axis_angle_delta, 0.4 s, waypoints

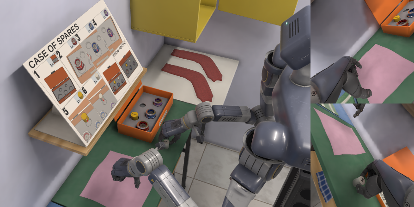R 451 -50 34, 24 -6 -97, 85 50 17, 14, tips 15 26 123, 16 66 124, 6 44 73, -10 40 65, -21 39 58. L 500 237 117, 0 0 -100, -97 26 0, 49, tips 15 -3 125, 15 -90 125, 6 -43 74, -10 -40 66, -21 -39 60. Base. Camera 152 847 1132, 27 -69 -68, -93 -38 1

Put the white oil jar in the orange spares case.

right position: 0.0 0.0 -0.3; gripper: 1.7; thumb: 0.0 0.1 0.1; index: 0.0 0.2 0.1; middle: 0.0 0.0 0.2; ring: 0.0 0.0 0.2; little: 0.0 0.0 0.1
left position: 0.0 0.0 0.0; thumb: 0.0 0.0 0.0; index: 0.0 0.0 0.0; middle: 0.0 0.0 0.0; ring: 0.0 -0.1 -0.1; little: 0.0 0.0 0.0
base: 0.0 0.0 0.0
